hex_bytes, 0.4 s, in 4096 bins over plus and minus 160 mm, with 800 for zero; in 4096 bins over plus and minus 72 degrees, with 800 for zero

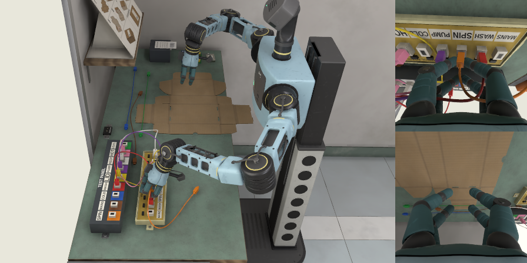R -12 991 1543, -15 99 0, 2 0 -100, 28, tips 18 -22 131, 19 22 131, -19 22 131, -19 -22 131. L -137 1112 1003, -42 91 2, 3 4 -100, 4, tips 18 9 129, 19 -11 130, -19 -4 128, -19 5 127. Base. Camera 1173, 2 64 77, 100 -4 0

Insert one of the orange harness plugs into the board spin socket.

8047FB7FF800800800C118008008008008008008008008008008008007E77F97BA800800800FFF800800800800800800800800800800800800800800800
